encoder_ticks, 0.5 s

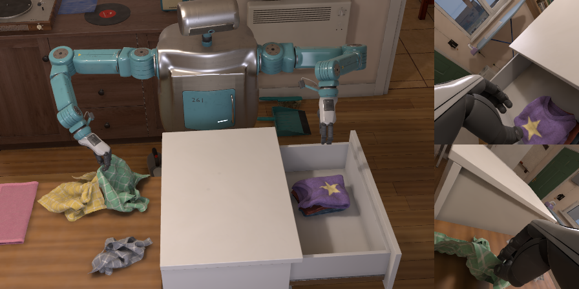R joints 100 103 -101 120 116 -46 -49, 385 -381 160, 8 9 -99, 64 76 12, 0, tips 15 32 123, 21 45 124, 4 44 124. L joints 83 90 -50 128 81 -79 39, 439 379 304, 0 0 -100, -100 0 0, 37, tips 15 -21 124, 21 -73 125, 4 -73 125. Torso joints 241. Base. Camera 1986 -29 1600, -76 2 -65, 5 100 -2
3182,3220,902,3409,3367,1530,1495,0,15,32,123,21,45,124,4,44,124,2991,3068,1479,3499,2964,1154,2486,37,15,-21,124,21,-73,125,4,-73,125,241,0,0,2048

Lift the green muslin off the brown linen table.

3244,3233,1002,3481,3307,1491,1727,0,16,38,122,20,41,122,4,44,123,2989,3068,1477,3499,2963,1156,2487,37,15,-21,124,21,-72,125,4,-73,125,241,0,0,2048
